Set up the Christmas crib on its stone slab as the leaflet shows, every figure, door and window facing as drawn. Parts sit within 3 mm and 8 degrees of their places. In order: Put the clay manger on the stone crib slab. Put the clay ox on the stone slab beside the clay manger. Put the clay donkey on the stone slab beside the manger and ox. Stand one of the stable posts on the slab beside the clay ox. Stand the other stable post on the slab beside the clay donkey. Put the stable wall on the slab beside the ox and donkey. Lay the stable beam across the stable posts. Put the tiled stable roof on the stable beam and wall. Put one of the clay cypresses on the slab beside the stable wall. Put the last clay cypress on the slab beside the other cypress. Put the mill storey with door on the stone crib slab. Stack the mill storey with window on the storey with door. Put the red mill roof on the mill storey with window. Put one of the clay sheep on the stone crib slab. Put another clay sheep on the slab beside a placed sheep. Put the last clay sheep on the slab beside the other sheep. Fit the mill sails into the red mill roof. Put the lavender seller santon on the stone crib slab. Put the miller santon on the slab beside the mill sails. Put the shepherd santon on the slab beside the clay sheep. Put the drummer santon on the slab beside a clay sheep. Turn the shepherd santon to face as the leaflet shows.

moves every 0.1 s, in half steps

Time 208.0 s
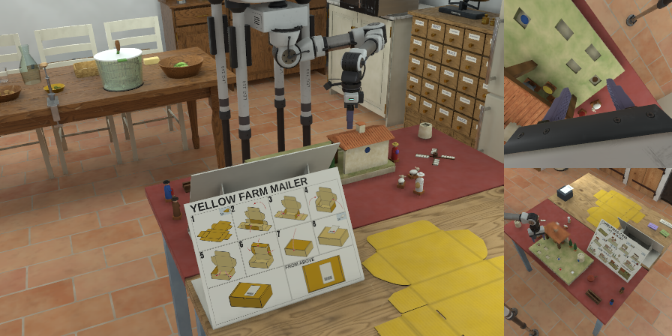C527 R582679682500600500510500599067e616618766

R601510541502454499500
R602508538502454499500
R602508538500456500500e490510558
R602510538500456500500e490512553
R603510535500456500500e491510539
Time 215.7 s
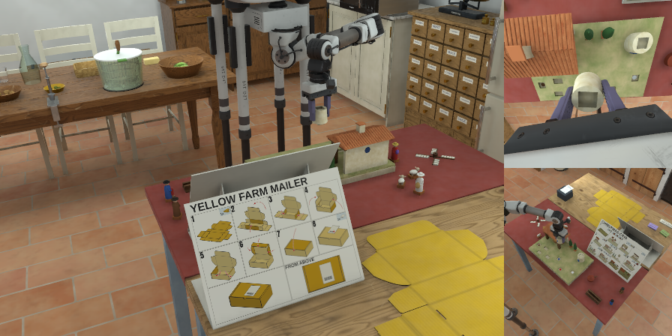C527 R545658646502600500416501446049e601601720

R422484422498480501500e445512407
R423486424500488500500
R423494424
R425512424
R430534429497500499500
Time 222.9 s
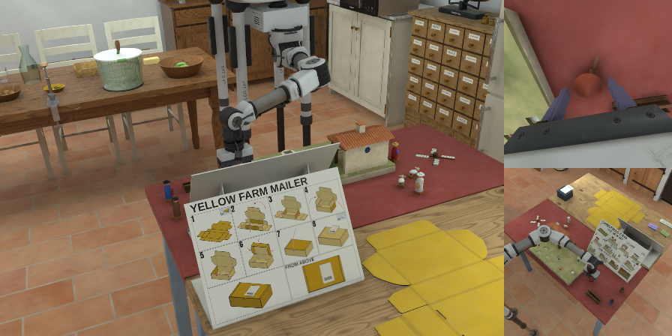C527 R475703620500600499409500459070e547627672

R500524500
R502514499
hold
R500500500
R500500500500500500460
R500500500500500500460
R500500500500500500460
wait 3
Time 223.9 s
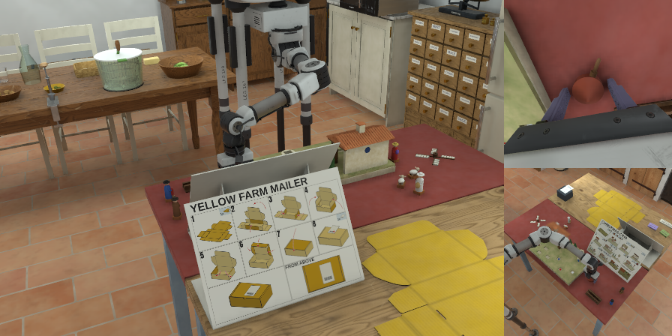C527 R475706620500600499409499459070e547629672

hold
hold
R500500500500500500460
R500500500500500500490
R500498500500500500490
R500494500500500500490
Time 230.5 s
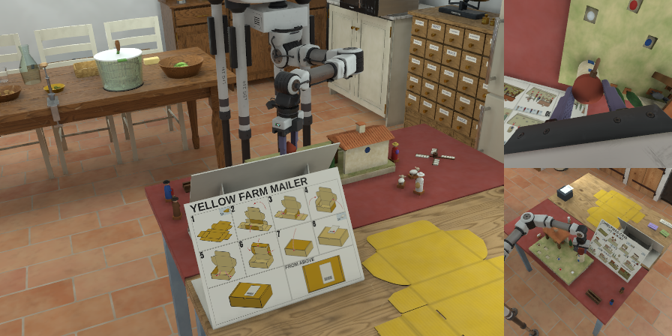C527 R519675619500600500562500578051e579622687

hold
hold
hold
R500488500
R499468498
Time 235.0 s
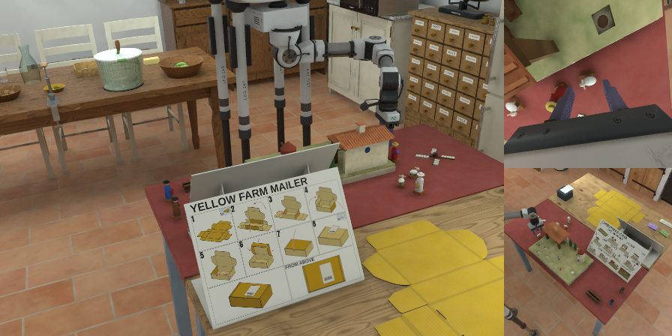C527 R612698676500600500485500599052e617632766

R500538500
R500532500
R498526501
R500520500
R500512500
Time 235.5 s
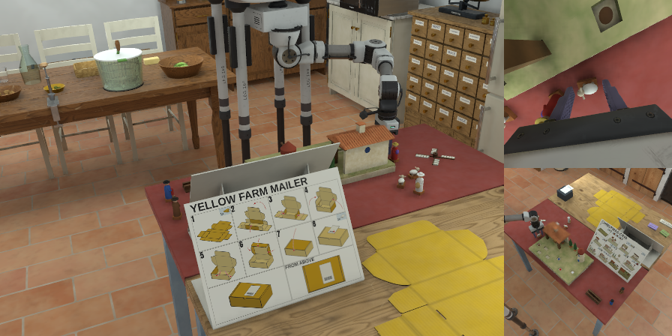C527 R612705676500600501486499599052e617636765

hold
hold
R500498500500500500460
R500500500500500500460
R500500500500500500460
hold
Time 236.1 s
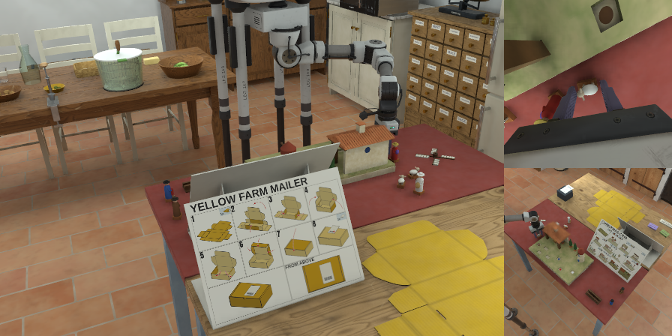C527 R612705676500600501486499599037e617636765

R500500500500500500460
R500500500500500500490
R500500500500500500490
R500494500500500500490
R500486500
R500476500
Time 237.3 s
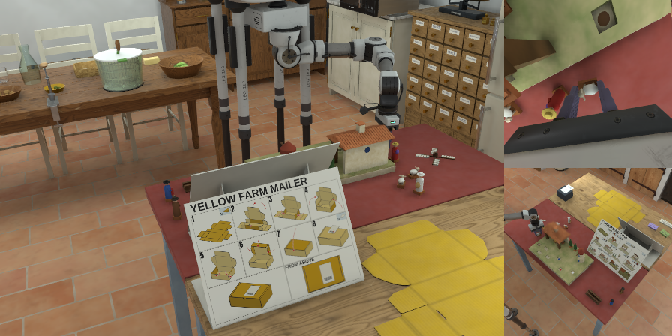C527 R612700676500600501486499599034e617633765

R500456500
R500432500500506500500
R497418504500514500500e498466505
R495406512500532500500e498466517
R487406523500550500500e496464522
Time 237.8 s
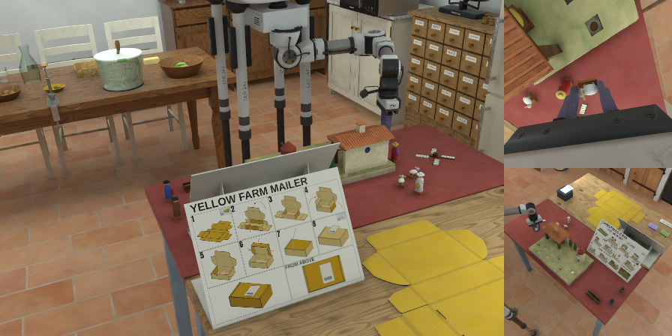C527 R611682677500600500497500600034e617626767

R464428538500564500500e495472532
R440460544501570502500e495488537
R421480522501574502500e499496510
R409486492501576502500
R402490469501576502500
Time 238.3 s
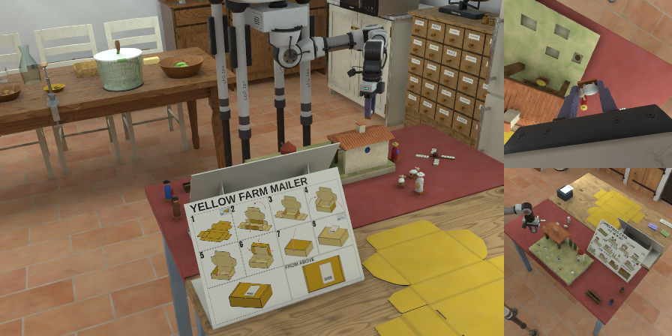C527 R595671683500600500557500582034e616621770

R402496462501572502500
R407516462500566500500
R415542464500558500500
R441570475500540500500
R467586486499520503500
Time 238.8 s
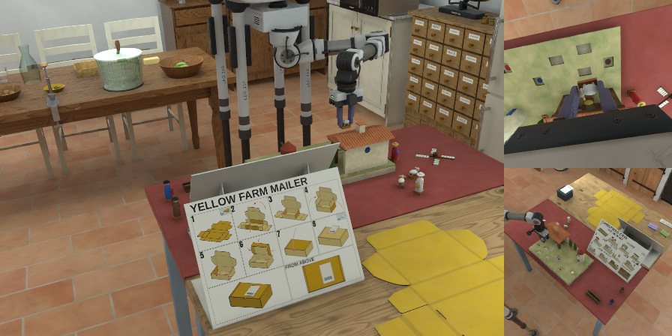C527 R573678674501600501592499540034e617625752

R486584496499508503500
R495570498
R500552500
R501538502
R501522502
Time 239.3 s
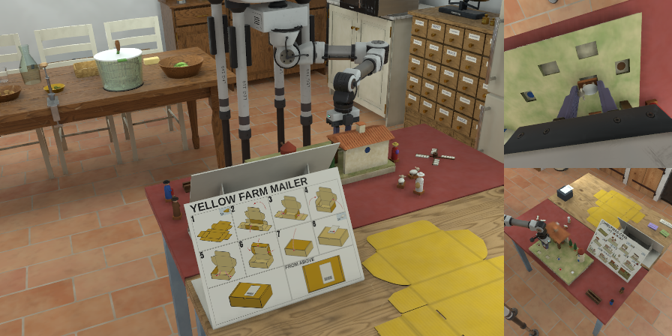C527 R571695673499600501593500537034e617634751

hold
hold
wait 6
R501502497
R503504496
R503506496
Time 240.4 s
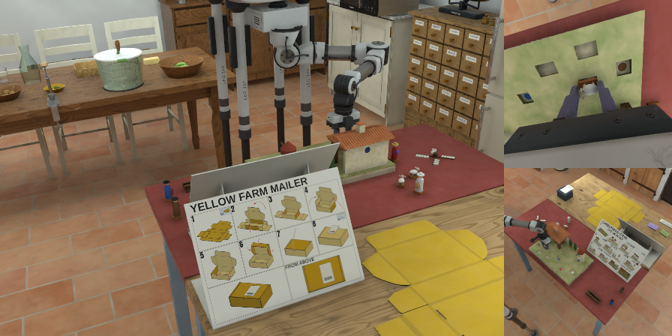C527 R572697673499600501593500537034e617634751

R502506499
R500508500
R500508500
R500508500499498498500
R500508500
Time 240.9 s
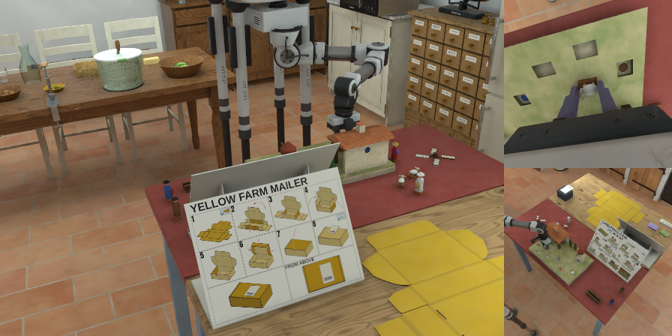C527 R572698673500600501593500537034e617635751

R500508500500500500500
R500508500
hold
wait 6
R500502500500500500512
hold
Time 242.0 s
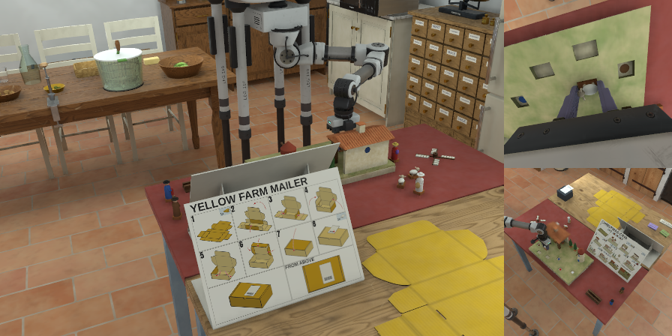C527 R572700673500600500593500537034e617636751

hold
hold
hold
hold
R500488500
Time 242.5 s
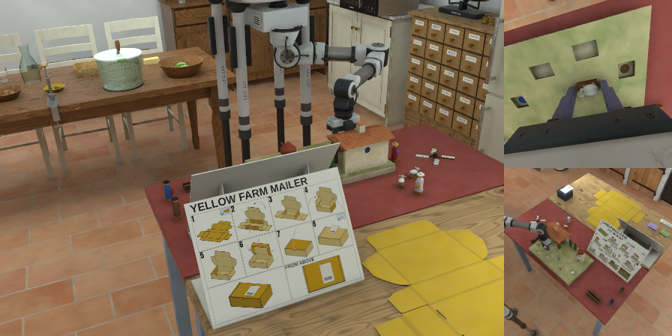C527 R572700673500600501593500537046e617636751

R500466500
R500438500500500500492
R499416498
R501400497500496500500e498454496
R502390499500486500500e497452499
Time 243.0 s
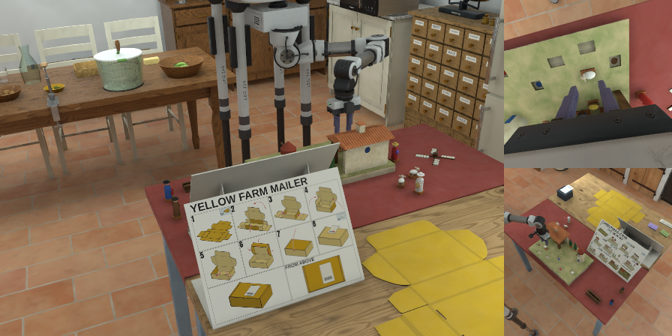C527 R572680672500600500592500539038e617627751

R515390494500474500500
R535398486502460499500
R563424473500448500500
R588458464500440500500
R602488457500436500500
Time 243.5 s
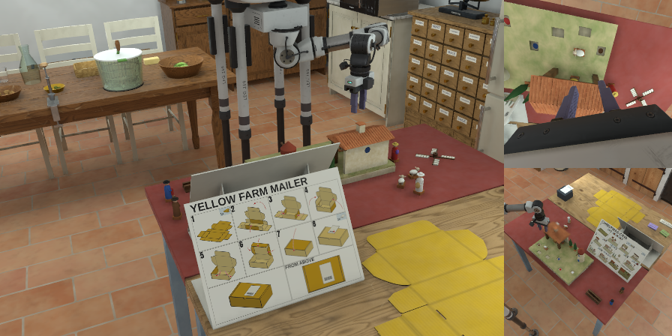C527 R586660666500600500567500574038e615615751

R604506449500432500500
R598514438500430500500
R592516430499430498500
R582516420499432498500
R575516412499436498500
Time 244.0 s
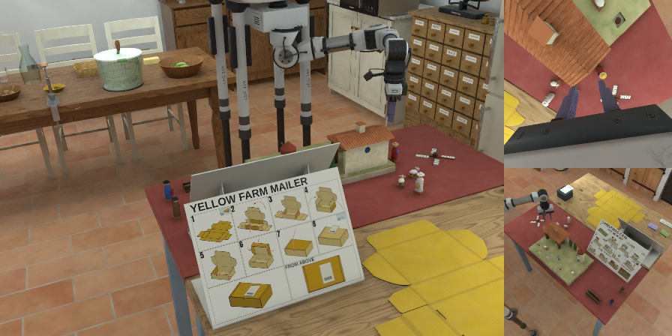C527 R610663648499600500512500599038e613615740

R569524408499442498500
R565538410501448497500
R556560422501458497500
R542584439498474496500
R527598461498488496500
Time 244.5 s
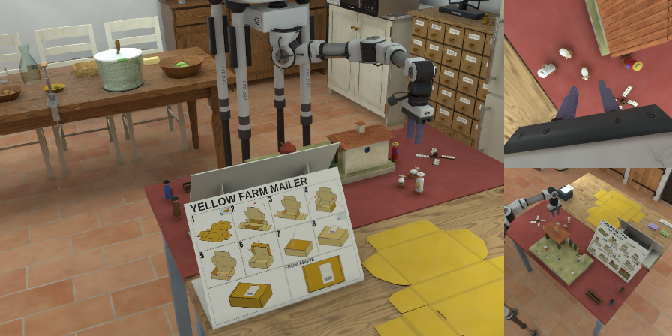C527 R624677629499600500475500597038e606621718

R513602482
R504592495
R500572500
R500546500
R500522500
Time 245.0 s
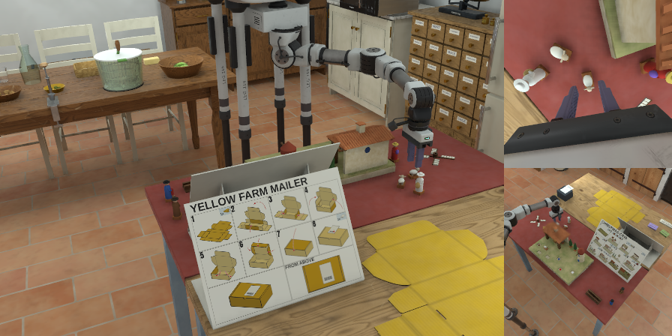C527 R625695627500600500474500597038e605631716

hold
hold
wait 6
R500516500
R500532500499500503500
R499538498
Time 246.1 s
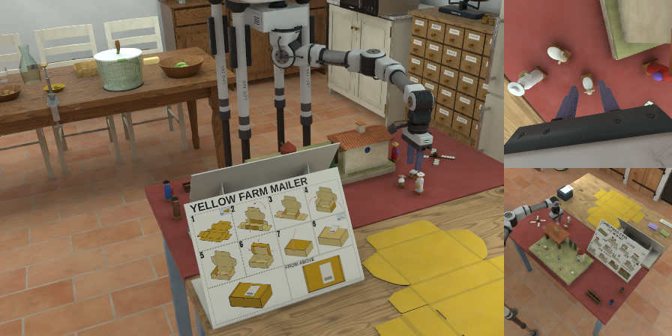C527 R625699627500600500475500597038e605633715

R499532498
R500524500
R501520502
R500512500
hold
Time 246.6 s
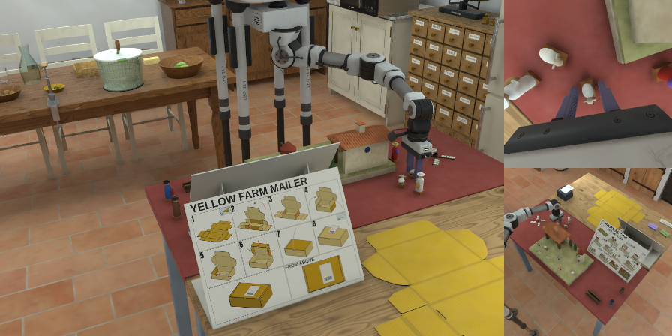C527 R625705627499600500475500597038e605637715

hold
R500500500500500500462
hold
hold
hold
hold
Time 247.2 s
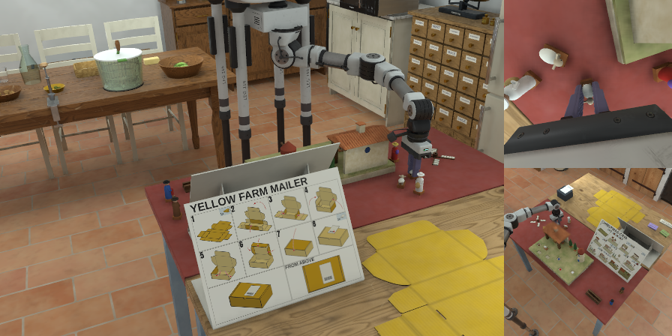C527 R625705627499600500475500597017e605637715

hold
R500498500
R500492500
R500486500
R500478500
R500474500
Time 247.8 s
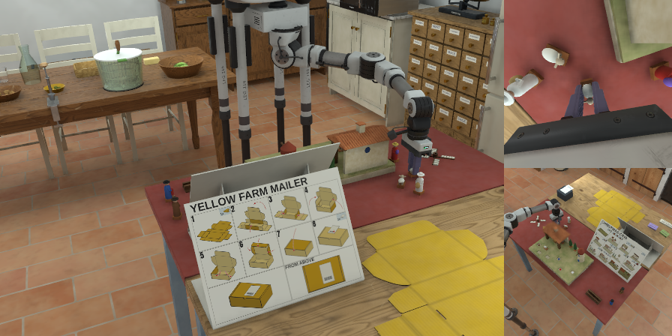C527 R625702627499600499475500597017e605635715

R500482500
hold
hold
R500500500
hold
R500486500
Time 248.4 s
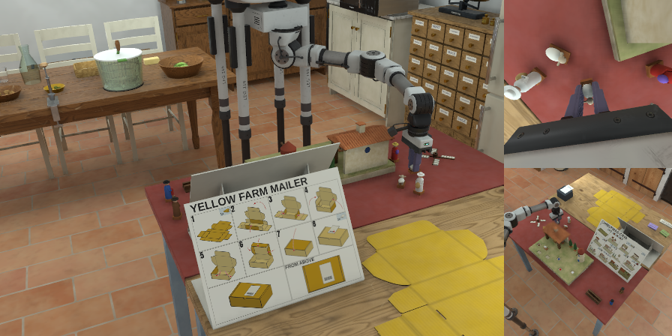C527 R625700627499600500475500597017e605634715

R502466499
R503438501500492500500
R505416504500480500500
R509404513502460499500
R518400529500440500500
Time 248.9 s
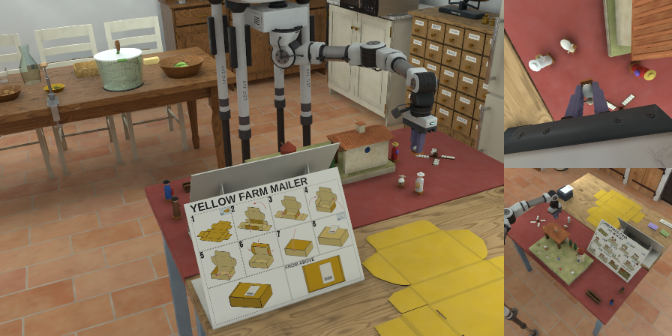C527 R626681629500600500455500589017e606625717

R526410545500428500500
R534426559500422500500
R528446569501420502500
R513460575501420502500
R491472575500420500500
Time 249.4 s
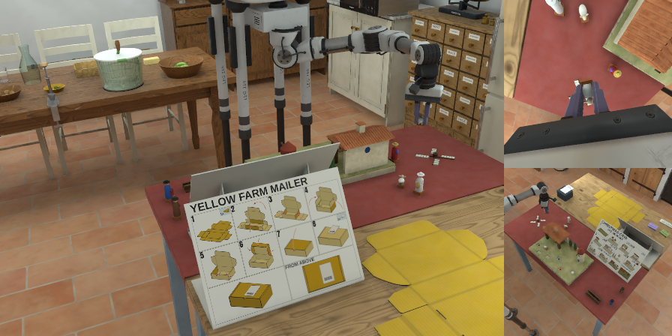C527 R632665646500600499408500538017e611615732

R468480567500418500500
R451488561501418502500
R443492554501420502500e507484560
R438496549500420500500
R435498544500418500500
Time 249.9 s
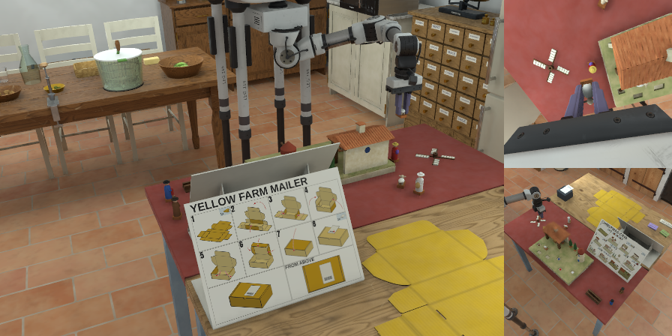C527 R618662661501600499406501466017e614609751

R431498541501418502500
R430500540499420503500
R429502541498420501500
R426502540500418500500e495482532
R422502540501418502500e499498528
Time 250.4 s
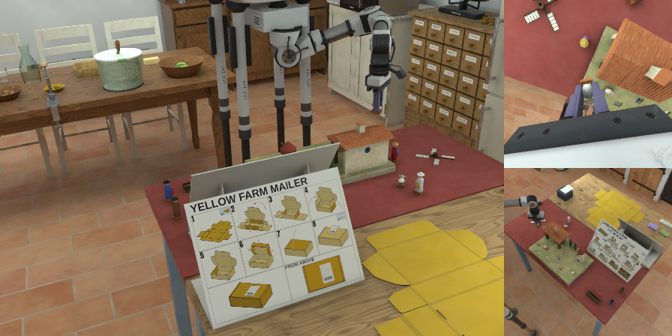C527 R600662672502600499453500412017e612602761

R420504541499418503500e496492527
R417508545498420501500e498500526
R412514547500420500500e501502522
R411532546499424503500e499498514
R415552544499432503500e497492506
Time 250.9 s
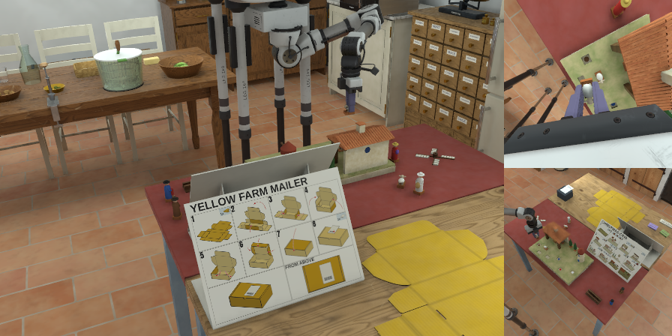C527 R577668684502600499522498402017e612601767

R433574536501452502500e502504495
R457594521500476500500e510526481
R480598509
R492588502
R498568501
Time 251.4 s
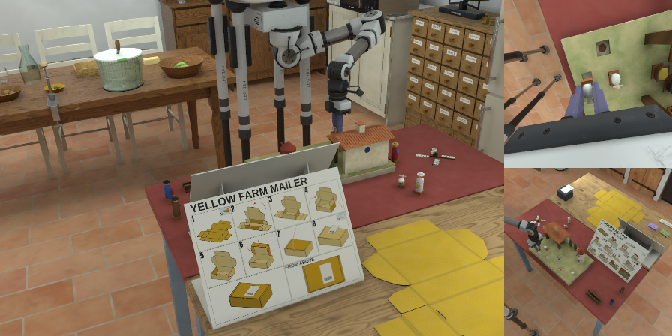C527 R569691688502600499537499407017e614607763

R500550500
R500532500500500500500
R500514500
hold
R500500500
hold
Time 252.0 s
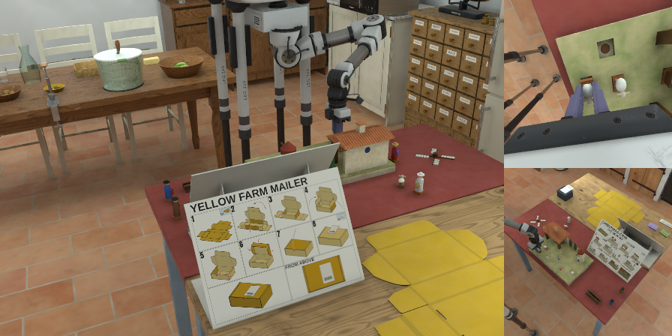C527 R569696688502600499537499407017e615611761

hold
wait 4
R500504500
R500510500
R500512500
R501510502
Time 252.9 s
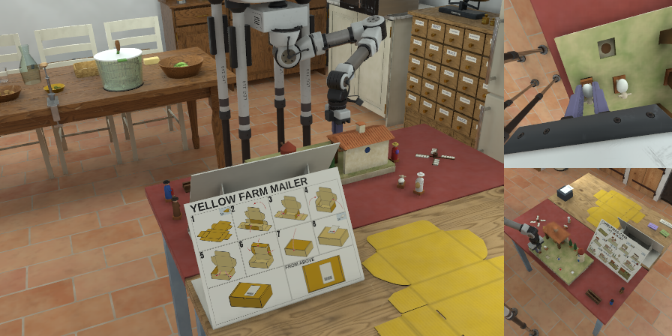C527 R569698688502600499537499407017e615612761

R501508502
R500508500
R500508500
R500508500
hold
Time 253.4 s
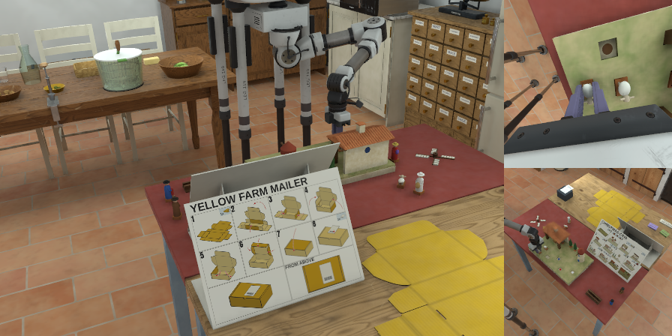C527 R569700689502600499537499407017e615613760

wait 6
R500502500500500500512
hold
hold
hold
hold
hold
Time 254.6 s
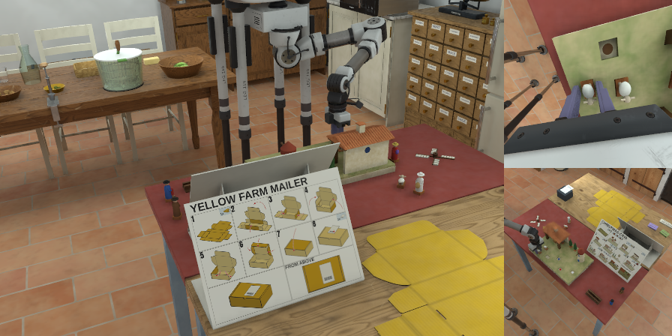C527 R569700689502600499537499407029e615613760

R500488500
R500466500
R500440500500500500509
R500418500
R502402499500512500500
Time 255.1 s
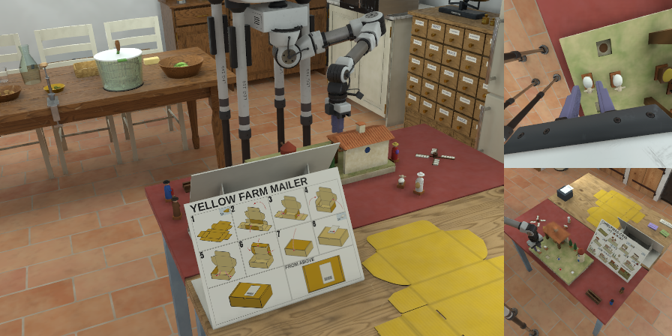C527 R569689688502600499537498407029e614607763

R504392500500530500500
R518392499500546500500e488476533
R540400499500556500500e494496535
R561426483503566501500
R578460458503572501500
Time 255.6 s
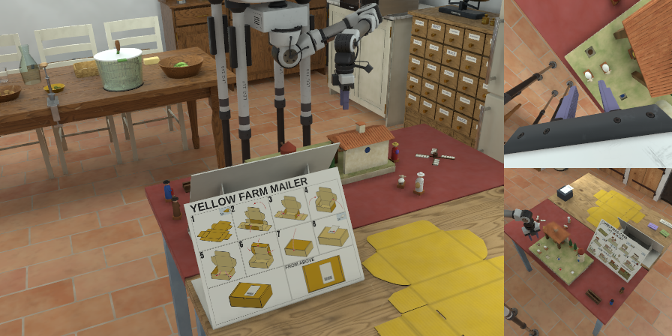C527 R577663687502600499497499400038e612601771

R577488432503578501500
R565500415502580499500
R552502406499580498500
R544504404499580498500
R540504401500580500500
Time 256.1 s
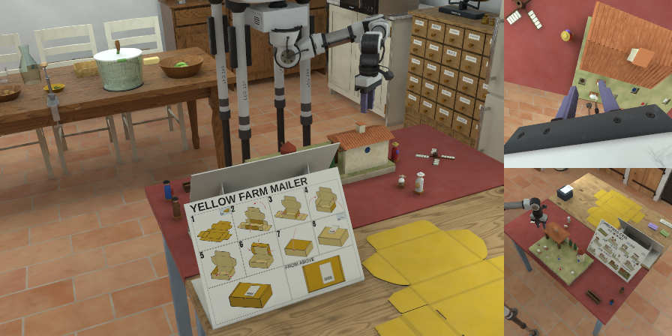C527 R593661666500600499432500427038e614609754

R537504400500582500500
R538506398499580498500
R536506394499580498500
R537508392499578498500
R537514392499574498500
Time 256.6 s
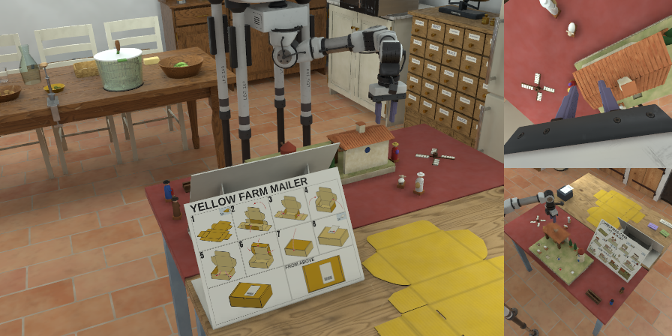C527 R602662639499600500400499490038e610615728

R536526394497568499500
R535540397497562499500
R530562411499548498500
R521584434498532496500
R513598461498516496500
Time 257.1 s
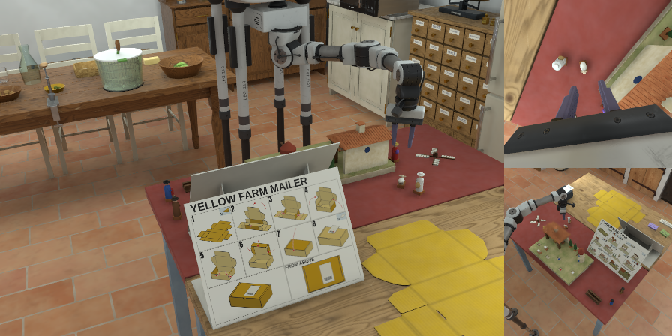C527 R610675615499600500407498538038e597623704

R508600482499506498500
R503590494
R502570499
R500544500
R500520500
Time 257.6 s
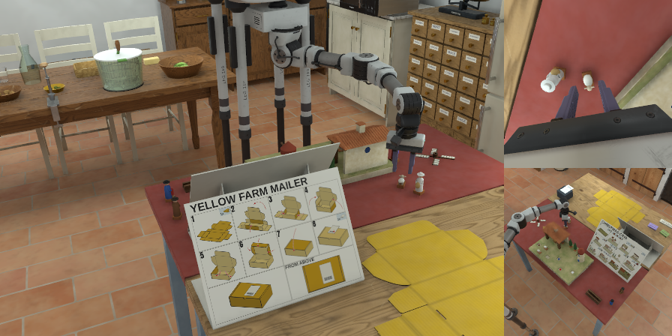C527 R611695613499600500409499540038e596633702

hold
hold
R500500500
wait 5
R500516500
R500532500499502498500
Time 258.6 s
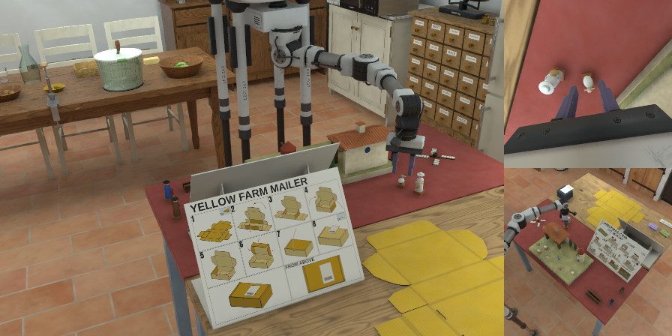C527 R611696613499600500408499540038e596634702

R500538500
R500534500
R500526500
R500520500
R500512500
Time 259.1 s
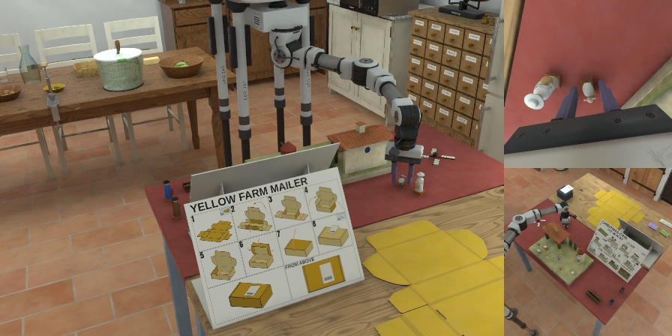C527 R611704613500600499409500541038e595637702

hold
hold
R500500500498500501462
hold
hold
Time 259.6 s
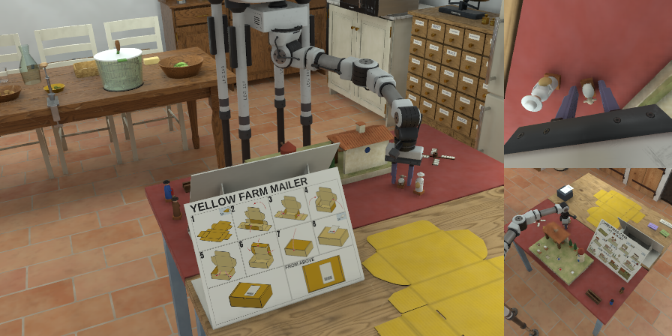C527 R611705613500600499409500541037e596638702

hold
hold
hold
R500498500
R500492500
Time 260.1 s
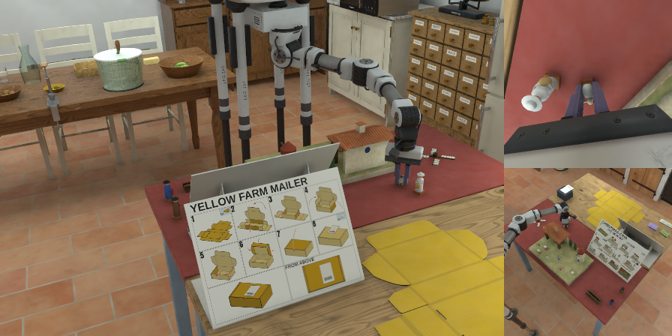C527 R611705613500600499409500541017e596638702

R500486500
R501478502
R501474502
R500482500
R500492500
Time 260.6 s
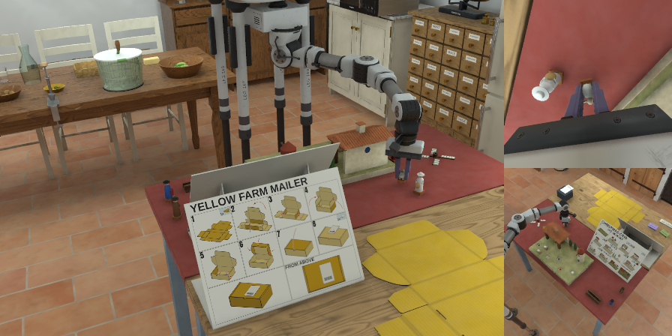C527 R611700613500600499409500541017e596635703

hold
R500500500
hold
hold
hold
R499500498
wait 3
R500480500
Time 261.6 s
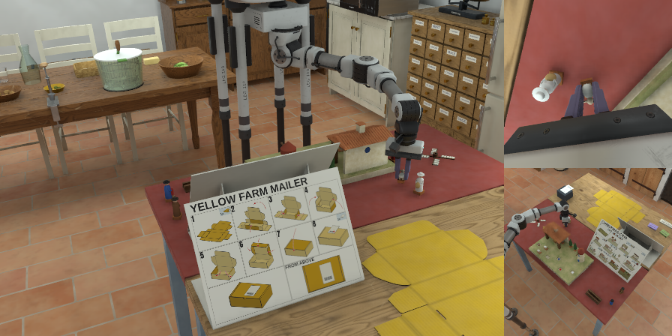C527 R611700613500600499409500541017e596635703

R500456500
R503430501
R501414502
R500400500
R500394500
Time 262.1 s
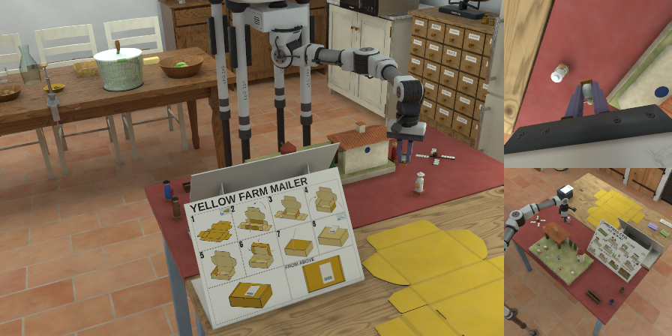C527 R611682613500600499409500541017e597626703

R497392504503504501500
R491396512503508501500
R472408529500514500500
R453424548500520500500
R440448566501524502500e540478562
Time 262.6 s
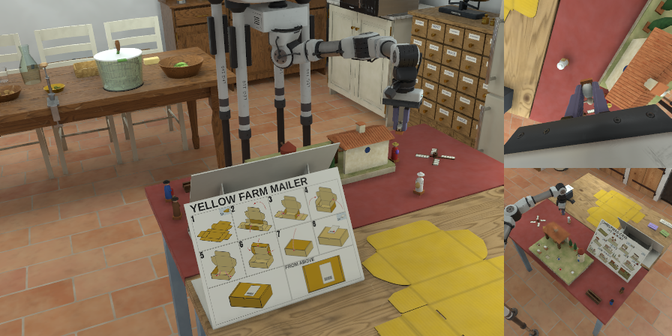C527 R606656619500600499413501550017e598613708

R431468574501526502500e541490569
R425484576501528502500
R422492578503530501500
R422500578503530501500
R423502580501530502500
